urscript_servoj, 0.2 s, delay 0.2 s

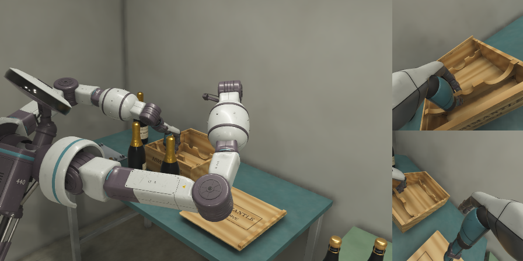R joints 38 91 30 106 89 -85 17, 615 -578 317, 0 0 -100, 100 0 0, 119, tips 21 -14 152, 30 130 154, 6 130 155. L joints 138 9 -97 99 63 -73 79, 720 -245 117, 3 0 -100, -95 31 -2, 8, tips 22 -44 153, 29 -72 155, 6 -73 154. Torso joints 280. Base. Camera -786 -1010 930, 85 36 -38, 40 -91 4
servoj([0.6603, 1.5844, 0.5230, 1.8509, 1.5552, -1.4777, 0.2886]) # right
rq_move(0) # right
set_thumb([0.021, -0.014, 0.152]) # right
set_index([0.030, 0.130, 0.154]) # right
set_middle([0.006, 0.130, 0.155]) # right
servoj([2.4159, 0.1502, -1.6965, 1.7285, 1.1031, -1.2790, 1.3800]) # left
rq_move(237) # left
set_thumb([0.022, -0.044, 0.153]) # left
set_index([0.029, -0.072, 0.155]) # left
set_middle([0.006, -0.073, 0.154]) # left
set_torso([0.280])
set_base([0.000, 0.000, 0.0000])

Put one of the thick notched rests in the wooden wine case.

servoj([0.6612, 1.5849, 0.5238, 1.8521, 1.5554, -1.4788, 0.2897]) # right
servoj([2.3624, 0.1294, -1.7062, 1.6569, 1.1821, -1.2818, 1.3127]) # left
rq_move(255) # left
set_thumb([0.023, -0.052, 0.151]) # left
set_index([0.029, -0.067, 0.153]) # left
set_middle([0.006, -0.070, 0.153]) # left
